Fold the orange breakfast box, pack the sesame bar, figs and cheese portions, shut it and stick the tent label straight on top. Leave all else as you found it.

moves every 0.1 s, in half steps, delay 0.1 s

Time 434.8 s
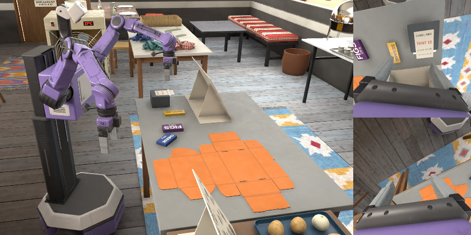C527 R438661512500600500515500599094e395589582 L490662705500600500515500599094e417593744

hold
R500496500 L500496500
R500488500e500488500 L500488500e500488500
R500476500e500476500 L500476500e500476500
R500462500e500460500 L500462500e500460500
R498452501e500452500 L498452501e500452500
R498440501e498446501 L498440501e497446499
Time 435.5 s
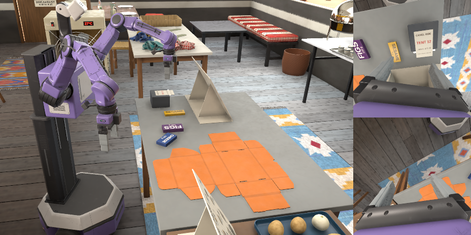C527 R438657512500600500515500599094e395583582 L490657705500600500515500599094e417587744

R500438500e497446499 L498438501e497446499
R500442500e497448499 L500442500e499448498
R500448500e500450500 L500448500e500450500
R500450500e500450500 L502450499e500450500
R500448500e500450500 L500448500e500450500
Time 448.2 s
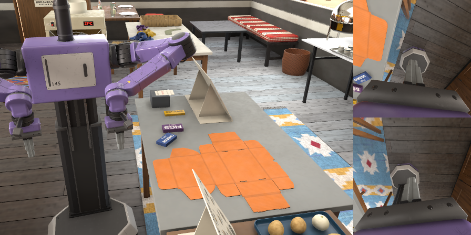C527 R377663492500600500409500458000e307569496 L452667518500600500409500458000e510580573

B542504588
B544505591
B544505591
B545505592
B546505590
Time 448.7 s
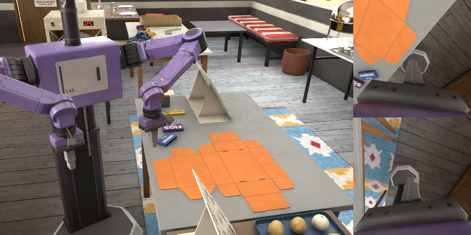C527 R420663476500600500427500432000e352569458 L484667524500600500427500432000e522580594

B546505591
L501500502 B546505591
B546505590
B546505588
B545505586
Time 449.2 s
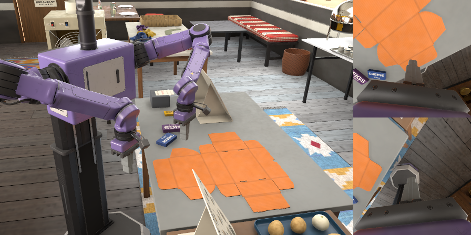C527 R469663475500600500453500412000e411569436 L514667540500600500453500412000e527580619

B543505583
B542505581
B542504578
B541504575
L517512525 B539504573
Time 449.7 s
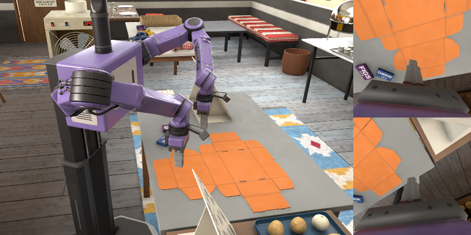C527 R511663484500600501481501402000e472568436 L535666560501600501481501402000e523582646

B536504570
B532504564
B531503560
B528503553
B526503546
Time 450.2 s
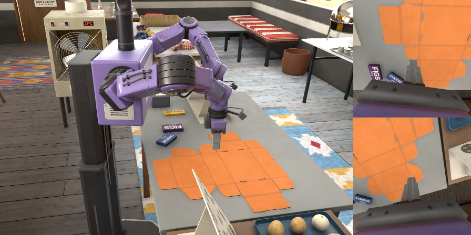C527 R541660512501600498506498400000e514570443 L545666591501600498506498400000e520581659

R523518472 L523508472 B523502541
B520502533
B517502529
B513502526
B510501519
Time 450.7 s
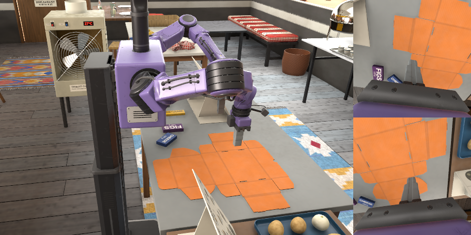C527 R560662523500600500521500402000e539571454 L552667602500600500521500402000e515581668

L509502488 B507501513
R506506487 L508502486 B505501508
hold
hold
hold
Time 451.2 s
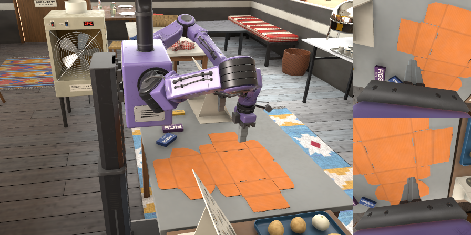C527 R564662525500600500523500403000e543571455 L554667604500600500523500403000e515581669

hold
hold
hold
hold
hold
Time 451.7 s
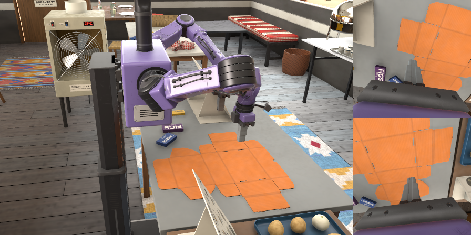C527 R564662525500600500524500403000e543571456 L554667604500600500524500403000e514581669

hold
hold
hold
Le488482503 B500500500
Le491456489
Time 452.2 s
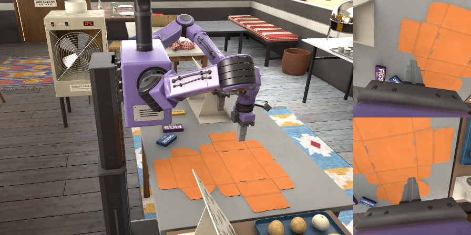C527 R564662526500600500524500403000e543571456 L554667604500600500524500403000e514580669

Le492430475
Le493414462
Le491412454
Le489412448
Le487424452
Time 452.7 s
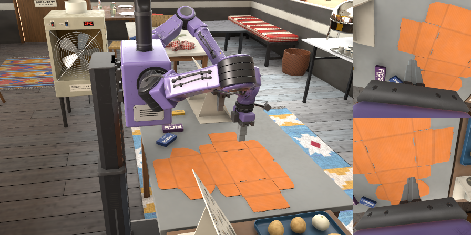C527 R564662526500600500524500403000e543571456 L553667604500600500524500403000e516566660

hold
hold
hold
hold
Re489504481
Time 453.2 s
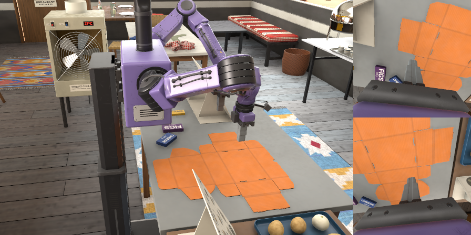C527 R564662526500600500524500403000e543571456 L553667605500600500524500403000e516561656

Re492524472
Re493540465
Re493548462
Re491536470
hold
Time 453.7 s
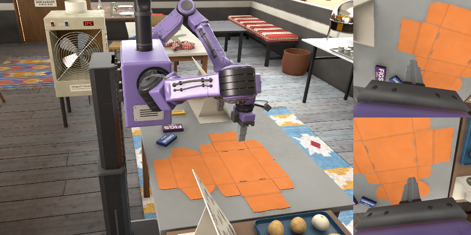C527 R564662526500600500524500403000e544579451 L553667604500600500524500403000e516561656

hold
hold
R497542472 L482550494500502500500
R491584442500502500500e467544445 L461596486500504500500
R486614419501504502500e455564429 L445634479
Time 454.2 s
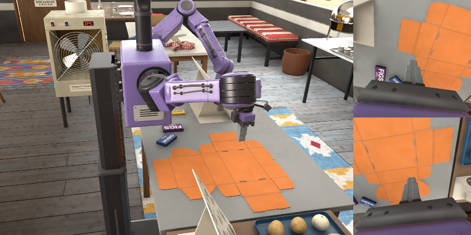C527 R563666523500600500524500403000e543584448 L552671604500600500523500403000e519564654

R486618415 L443636476500504500500
R486616415500504500500 L443636479500506500500
R484618416 L445630482e557564444
R485616418499504498500 L462606488
R485614420500504500500 L484576493
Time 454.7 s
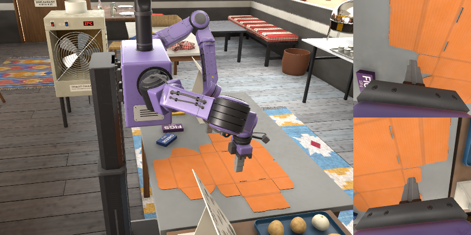C527 R560691504500600500521500402000e535596438 L539701599500600501520501402000e533578642

R492594444 L502546499
R497570472 L504530500
R501544495 L505520501
R503530501 L504516502
R503522501 L504512502
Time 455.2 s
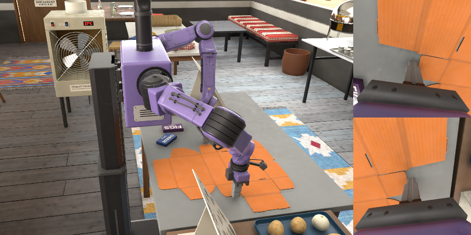C527 R558708496500600501520501402000e535601437 L537710599500600500520500402000e536583640

R503518498
hold
hold
hold
R502506503e483504487 L506506494
R502504508e483506487 L506504487
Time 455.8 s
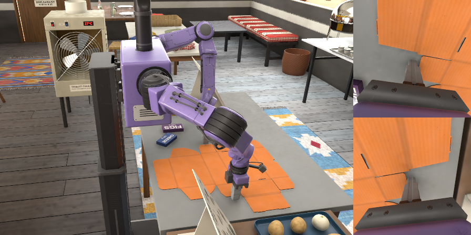C527 R558710496500600500520500402000e535602438 L537710599500600500520500402000e536583640

R500504512e487504489 L506504482
R502502511500500500500 L507500484
R501492506 L508492493
R501478509 L508478493
R500466512 L507466489
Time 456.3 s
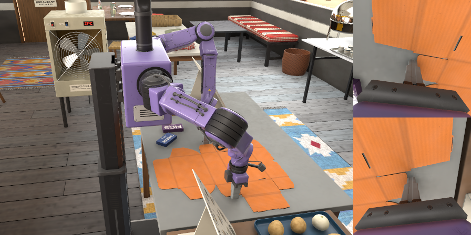C527 R557709497500600499520499402000e535602438 L538709597500600501520501402000e536582638

R500462516 L507460484
R499460522 L508458479
R498462527 L511460472e487460501
R496464533 L512464469
R497472530 L513472471
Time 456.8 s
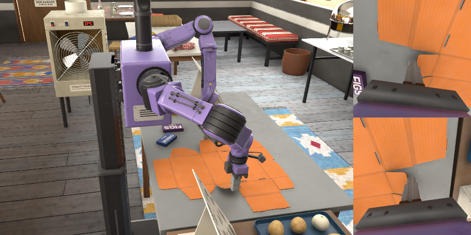C527 R557700500500600499519499402000e535598437 L538700594500600501520502402000e534575638

R501492506 L508490493
R508516479 L502512520
R512540462 L499538538
R510552463e469522476 L498550536
R506558480 L502556522
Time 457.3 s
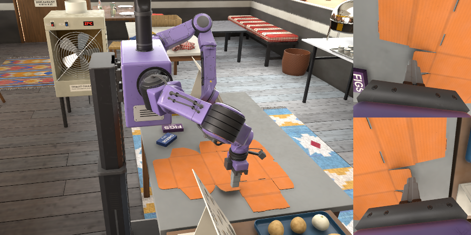C527 R557700498500600500520500402000e533599436 L538701596500600500520500402000e534577640

R503552493 L504548507
R502526511 L508524490
R499498522 L508496479
R496470533 L513468467e497468490
R493454542e491484494 L512452458
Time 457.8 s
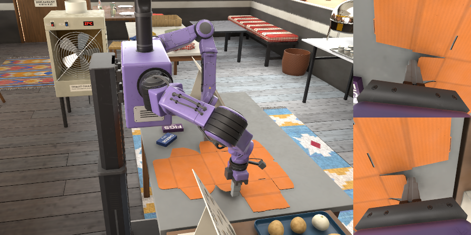C527 R557706498500600500520500402000e536600438 L538706596500600501520501402000e535580638

R491454555e500484500 L515452444
R489462563e511486510 L517462436
R488476568e525490527 L519474428497500499500
R492486568504500502500e527494528 L520484429496500500500
R492494561516500504500 L518492437484500496500
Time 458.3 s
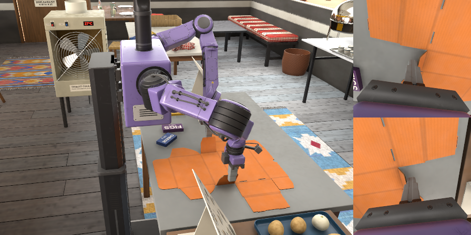C527 R555696510500600500520500402000e541597444 L540696583500600500519500402000e536576633

R493504554530500507500 L515502447471500494500
R493512546537500508500 L512512455460500492500
R494520544537500508500 L512518458461500493500
R496526540526500505500 L514524461474500495500
R496530535 L513528464487500498500
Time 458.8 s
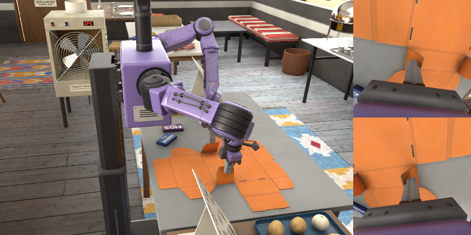C527 R552697522495597522519522404000e540601442 L542697572505597478519477405000e536581637

R498532532 L514532468
R499534526 L512534474
R501536521 L509534480
R499534514 L508532486
R499530510 L506528491
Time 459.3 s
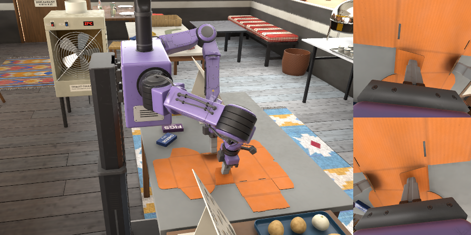C527 R551704528495597525519526405000e545604448 L544704566505597475519474405000e539588632

R501522506e495512496 L506522494
hold
R504504500 L504504500
R505488492 L502486508e493484516
R507470484 L501468518e487468529
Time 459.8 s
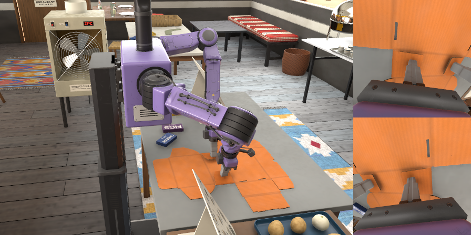C527 R551707529495597525519526405000e545606449 L544707564505597475519474405000e539589631

R507458470 L500456531
R510454459497500499500 L499454540503500501500
R513462448482500497500 L494460553519500505500
R516470441464500494500 L491468559536500509500
R517484436458498493500e497472499 L493484565541500510500
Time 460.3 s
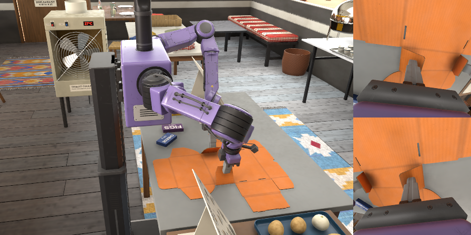C527 R552697521496598520519520404000e540599443 L542697573505598480519480404000e536578635

R517496436464500494500e491484494 L492496563536500509500
R512504455477500497500e485492483 L496502547522500505500
R507504477e488494488
hold
hold
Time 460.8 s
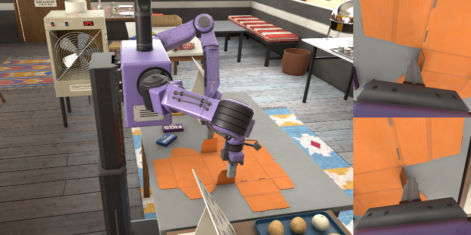C527 R555695511500600501519501402000e540597443 L540695583500600499520499402000e535574632

hold
hold
hold
R504506500 L506504499
R505508501 L509506499
hold
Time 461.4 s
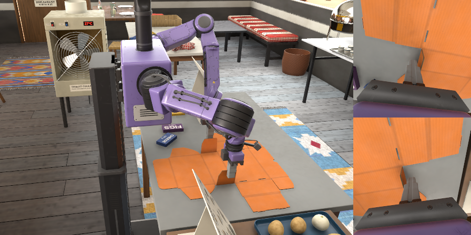C527 R555696511500600500520500402000e541597443 L540696583500600500520500402000e536575632

hold
hold
hold
R530500456 L511498549
R557498412 L522496599e464472576
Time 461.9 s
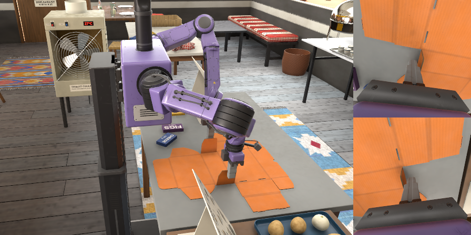C527 R556696510500600500520500402000e540597442 L541696584500600500520500402000e535574633

R584500384 L536498637e448476604
R593508387 L546506638e446490603
R602514394 L555512637e447500593
R608522400 L564520632e450510584
R612536411 L573536624e462526568
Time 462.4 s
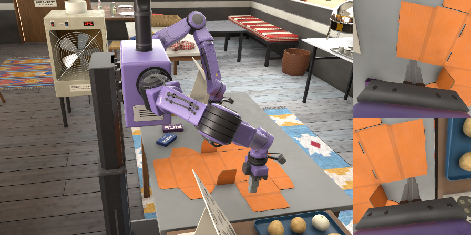C527 R576697485500600501520501402000e531598435 L550697615500600499520499402000e525576656

R610548426 L576548606e477536547
R581538456499500498500 L559540570e488526526
R543522479 L532522534
L512506509
hold
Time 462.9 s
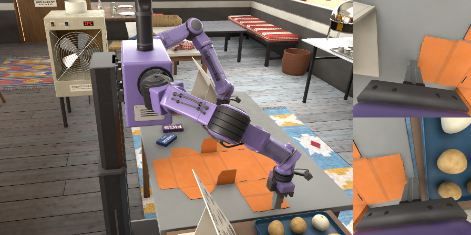C527 R591703476500600500520500402000e537600440 L560703629499600499520499402000e523584662

hold
hold
hold
hold
R502524503 L504522500
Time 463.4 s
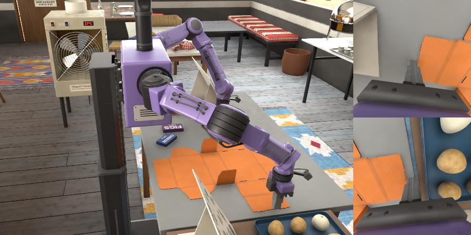C527 R591703476500600500520500402000e537600440 L560703629500600500520500402000e523584661

R502544508 L504540500
R502550508 L504548500
R504540507 L506538499
R503522505 L507522496
R500510507 L506510491
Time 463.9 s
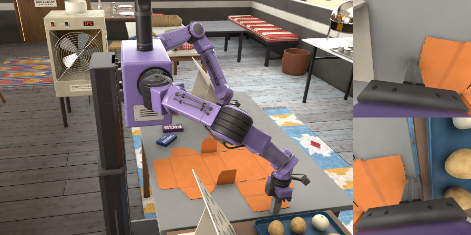C527 R591710477500600500520500402000e540603443 L560710628500600500520500402000e526588659

R499506510 L505504490
R502504511 L508502490
R502492508 L508490493
R502480508 L509478495
R503462512 L507462489
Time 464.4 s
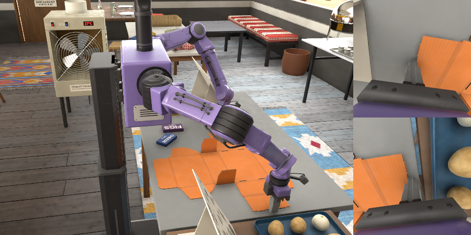C527 R590708478500600499519499402000e540602442 L561708627500600500520500402000e526587658

R500454519e467480469 L507452481
R499448529 L508446471
R497450537 L510448463e483450499
R496454544 L514454457e489454493
R494464548 L516464453e493460488
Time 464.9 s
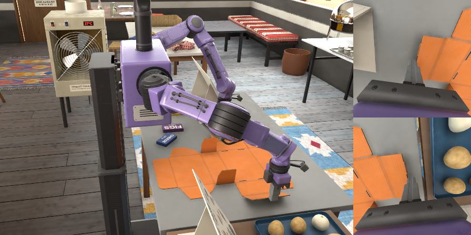C527 R589696483500600499519499402000e538597440 L561696622500600501520501402000e524579658

R496478544 L514478457e498468485
R500492531 L512490469e495474491
R506504491 L505502509e481480514
R514510457 L498510543e467486534
R513510452 L497510549e465486535
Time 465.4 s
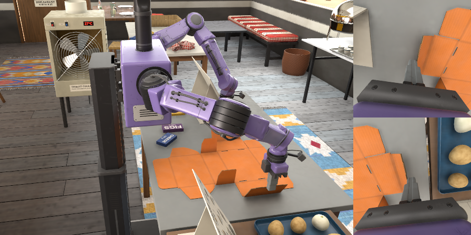C527 R589693486500600500519500402000e537596440 L562693620500600500520500402000e524577658

Le474484523
hold
R505504497
R505504497
hold
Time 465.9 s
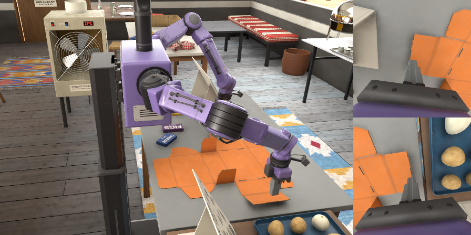C527 R589693482500600500520500402000e536597439 L561693623500600500520500402000e522577660

hold
L504504502
hold
hold
hold
R549516512 L550514505
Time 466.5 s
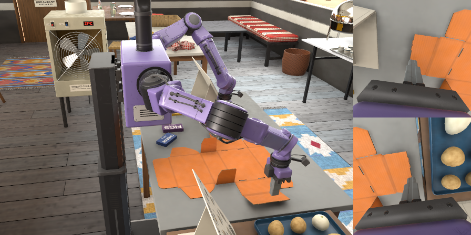C527 R589693482500600500520500402000e536597439 L561693624500600500520500402000e522577660

R591524531 L596524505
R617528565 L633528485
R610528590 L638528458
R589536608 L626536433
R566546605 L602544424
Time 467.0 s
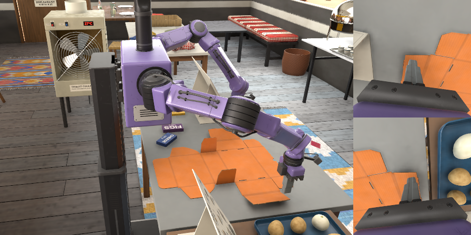C527 R607697494499600500520500402000e552601459 L583697620499600499520500402000e533590649

R540540574e525526553 L564538443
L533522470
hold
R505504501
hold
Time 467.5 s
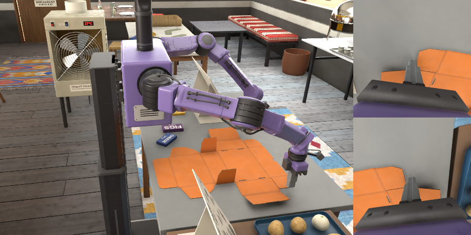C527 R613703506500600500520500402000e556606468 L593702611499600500520500402000e537597640

hold
hold
hold
hold
R506504499
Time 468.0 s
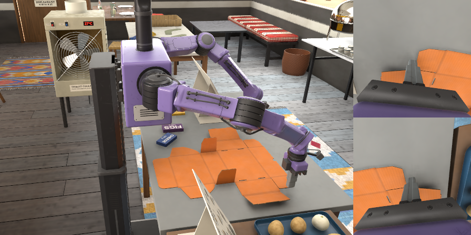C527 R613703506500600500520500402000e556606468 L593702611500600500520500402000e537597641

R508504498
hold
hold
hold
R505526509 L505526501
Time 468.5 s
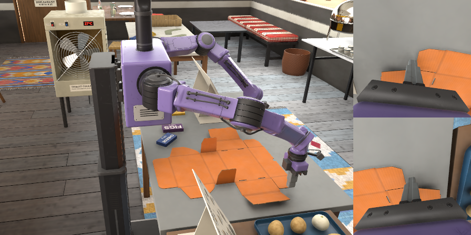C527 R613702506500600500520500402000e556606468 L593702611500600500520500402000e537597641

R506544513 L505546501e499510505
R506550513 L505552501
R507540508 L507540500
R507522508 L509522495
R503512510 L507512489502500499500
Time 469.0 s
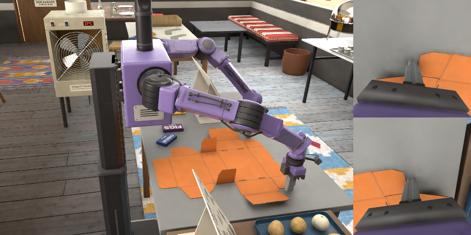C527 R613710508500600500520500402000e557611472 L593710611500600500520500402000e538603639

R504506514 L510506485
R506504513 L509502488
R508492509 L509494492
R505480509 L509480492
R505468511 L509468488
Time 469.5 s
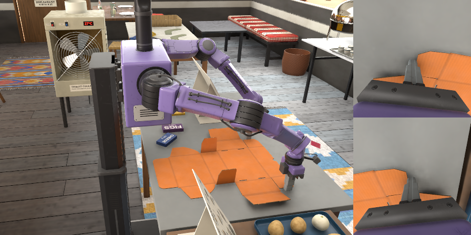C527 R613708509500600499519499402000e557610473 L593708609500600501520501402000e538602638

R500464516 L507462484
R501460521 L508460479
R500462528 L509462473
R501466532 L512464469
R500474531 L512472469
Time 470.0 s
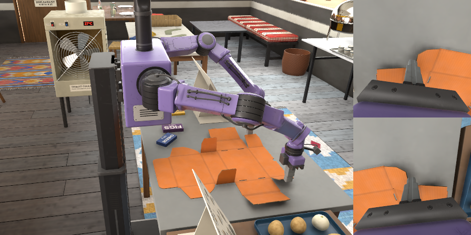C527 R612699513500600499519499402000e557603472 L593699606500600501520501402000e538595637

R504494507 L508492493
R511516479 L502516520
R515542463e488512465 L498540539
R515554463 L499552538
R511558479 L502556522
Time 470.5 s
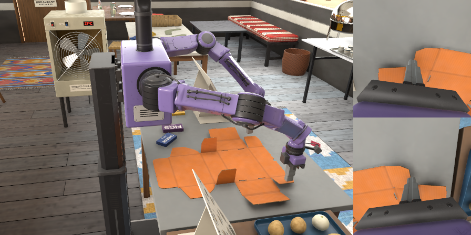C527 R613702510500600500520500402000e557606470 L593702609500600500520500402000e538597640

R508548493 L506550506
R505526511 L510528489
R502498522 L510500478
R499472533 L513470467
R495456543 L512454458
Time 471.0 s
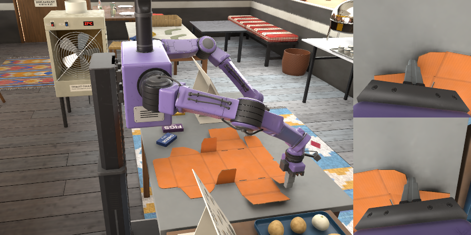C527 R613705511500600500520500402000e557608472 L593705608500600501520501402000e539600638

R495454557 L515452444
R493462565 L517462436
R491476571 L520476429
R491488571504500502500e503476505 L520488429496500500500
R493496562516500504500 L520496436485500498500e498488504
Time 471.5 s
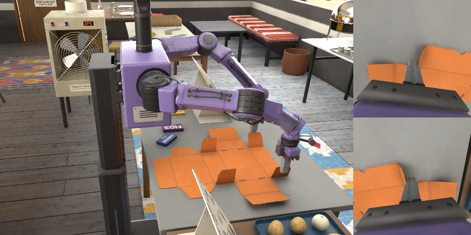C527 R610696524500600500520500402000e559602476 L596696594500600500520500402000e540595631

R495506554529500506500 L516504446471500494500e494500532
R496516547537500508500 L514514454463500492500e487510552
R498520543537500508500 L516520457462500491500e487508548
R501526539526500505500 L516526460473500493500
R500530535 L515530463
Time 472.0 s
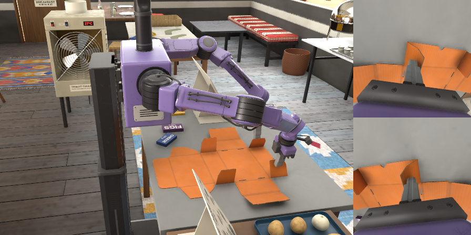C527 R608698535495597524519524405000e558608474 L598698584505597476519476405000e539602635

R499534533 L514534468
R500536528 L512536474
R502538522 L511538479
R503536517 L511536484500500500500
R505530511 L510530489
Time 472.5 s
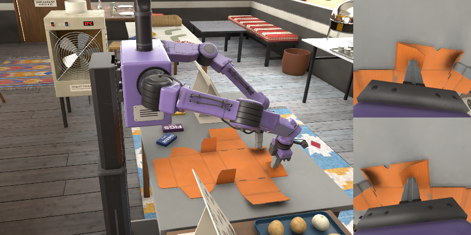C527 R607705541495597525519526405000e558613479 L599705578505597475519474405000e540608630

R507524508 L509522492
L509514495
R507508500 L508506498
R508488493 L507490508
R510470485 L505470516
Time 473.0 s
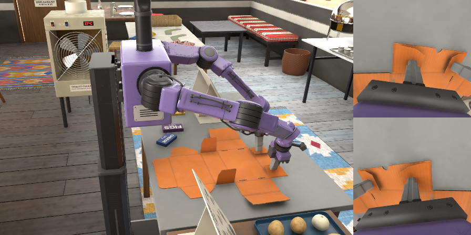C527 R607706541495597525519526405000e558614480 L599706577505597475519474405000e540610629

R511458472 L501458529
R514456461497500499500 L496456540503500501500
R516462448482500497500 L494462553519500505500
R518470440464498494500e500442481 L494470560536500509500
R520484436458498493500 L494484564541500510500
